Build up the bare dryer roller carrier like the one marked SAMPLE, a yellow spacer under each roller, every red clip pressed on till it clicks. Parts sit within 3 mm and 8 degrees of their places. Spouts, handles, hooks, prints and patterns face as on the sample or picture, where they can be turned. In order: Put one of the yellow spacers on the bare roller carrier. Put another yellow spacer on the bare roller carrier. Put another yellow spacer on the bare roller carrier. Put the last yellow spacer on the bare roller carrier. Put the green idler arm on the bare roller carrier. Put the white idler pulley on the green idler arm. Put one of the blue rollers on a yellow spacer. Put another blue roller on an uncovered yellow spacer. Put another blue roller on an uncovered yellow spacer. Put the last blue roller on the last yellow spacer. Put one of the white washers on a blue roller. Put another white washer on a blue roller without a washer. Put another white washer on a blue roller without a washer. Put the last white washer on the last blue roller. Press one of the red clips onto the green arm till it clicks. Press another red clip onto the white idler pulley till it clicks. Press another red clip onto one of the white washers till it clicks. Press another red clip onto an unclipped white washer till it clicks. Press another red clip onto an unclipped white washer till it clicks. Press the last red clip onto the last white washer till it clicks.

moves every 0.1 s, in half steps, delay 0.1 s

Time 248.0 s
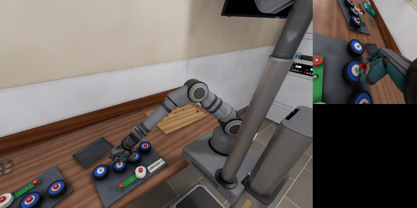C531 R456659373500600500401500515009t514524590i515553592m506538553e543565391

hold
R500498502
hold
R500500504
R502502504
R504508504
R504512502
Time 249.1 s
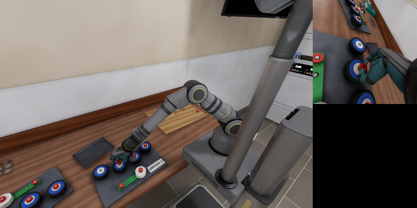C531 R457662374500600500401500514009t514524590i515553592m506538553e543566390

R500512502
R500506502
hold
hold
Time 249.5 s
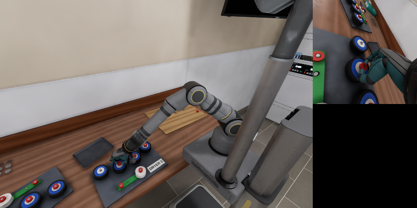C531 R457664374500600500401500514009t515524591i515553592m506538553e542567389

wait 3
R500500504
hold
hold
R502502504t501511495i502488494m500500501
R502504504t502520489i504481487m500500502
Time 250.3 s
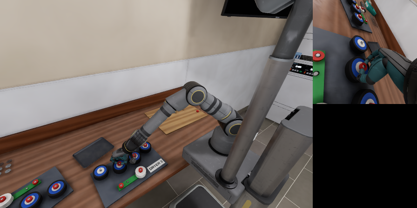C531 R457664374500600500401500514009t515524591i515553592m506538553e542567389

R500508504t503525485i505476482m500500501
R500512504
R500518504t505526484i506475482m500500499
R500522504
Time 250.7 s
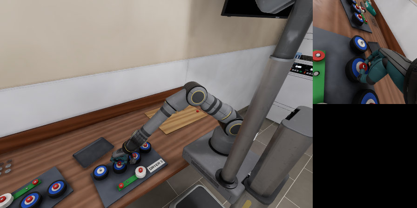C531 R457664374500600500401500514009t514524591i515552592m506538554e542567389

R500526504
R500526506
R500528506
R500526506
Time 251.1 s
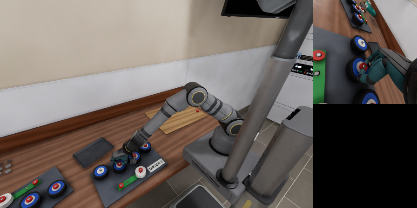C531 R457665374499600500401499514009t514524590i515552592m506538553e541568388

R500518506
R500510506
R500504506
R500498506
R500496506
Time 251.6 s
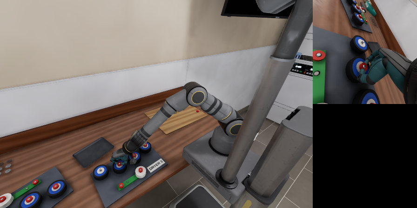C531 R457665374500600500401500514008t514524591i515552592m506538553e542567389

hold
hold
Rt504526482i506476480
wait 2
Rt502515493i503485492
Rt500499500i500499500
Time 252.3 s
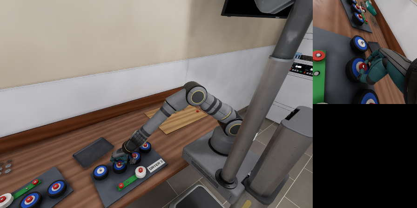C531 R457664374500600500401500514008t514524592i515552593m506538553e542567389

Ri500501500
R502496506t500498500i500502500
R507482510t499498500i500502500
R515466519500502500500t499497499i500503499
R537458542498506500500t499492500i499509499m500499503
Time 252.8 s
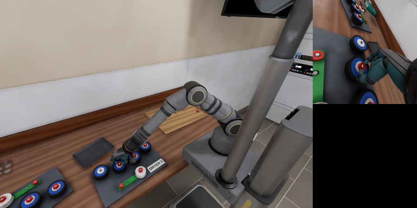C531 R457664374500600500401500514011t514522592i515554593m506538553e542566389

R560464566498510500500t499492499i499510499m500499506
R580478589500512500500t500496499i499507499m500498506
R590490601500516500500t500499499m500500505
R595498606500518498500m500500504e554458493
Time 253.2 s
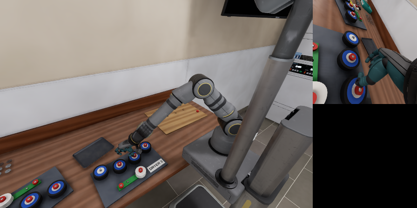C531 R465658384499600500402500519023t513514591i514563592m506536558e549558391

R599504608500520498500e551464513
R601506610500522498500e549468543
R601508608500522498500e550472561
R599508608500524500500e550476563
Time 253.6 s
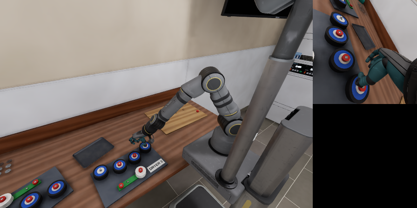C531 R481657402500600500404500529023t514515590i513564591m506536562e558551393

R599506606500524500500
R599506606500526500500
R601506606500526500500
R601506606500526498500e555490549
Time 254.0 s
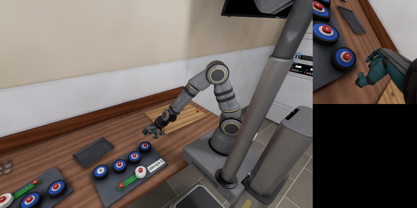C531 R497658420500600500410500543023t514515590i513564591m506536562e567548403

R601506606500528498500e559494548
R601504606500528498500e561496548
R603504606500530500500e563500546
R603504604500528500500e567502544
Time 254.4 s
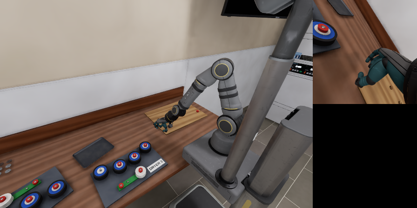C531 R513659437500600500417500556023t514515590i513564591m506536562e577546411

R605506604500530500500e569506542
R605506604500530500500e573510540
R605504604500530500500e574512538
R604504602500528500500e576516535
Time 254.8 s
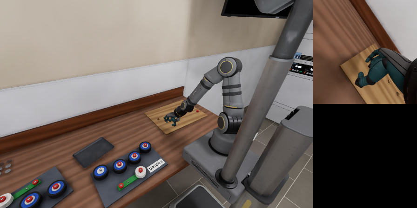C531 R530660455500600500428500569023t514515590i513564591m506536562e588547419

R604504602500528500500e576518529
R606504600500528500500e574522526
R606504600500528500500e569524522
R606504598500526498500e563524520
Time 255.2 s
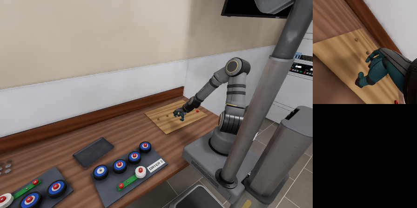C531 R547661472499600500440500580023t514515590i513564591m506536562e601550425

R606504598502524498500e551524517
R606504598502524498500e539522518
R606504598502522500500e527522518
R606504596500522500500
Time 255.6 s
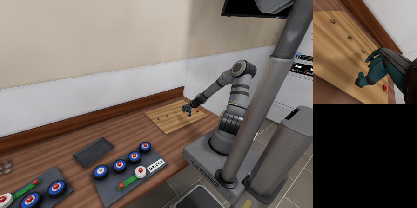C531 R565662488500600500452500588023t514515590i513564591m506536562e610554428

R604506596500518500500
R602510594500518500500
R598516590502516500500
R583532575502512498500
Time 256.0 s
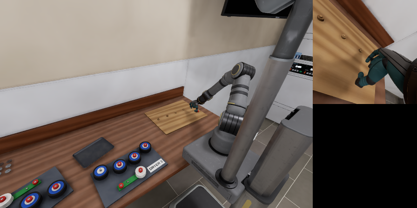C531 R583663505499600500463500593023t514515590i513564591m506536562e612558432

R564544556500508498500
R538550534
R519546517
R504530506502502500500
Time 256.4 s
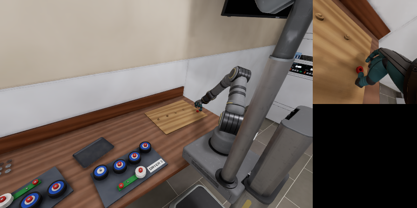C531 R595669516500600499468501595023t514515590i513564591m506536562e614565439

hold
hold
hold
R500500500
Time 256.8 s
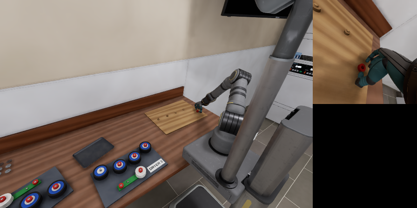C531 R595673516500600500469500595023t514515590i513564591m506536562e617568440

hold
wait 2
R498500498
hold
hold
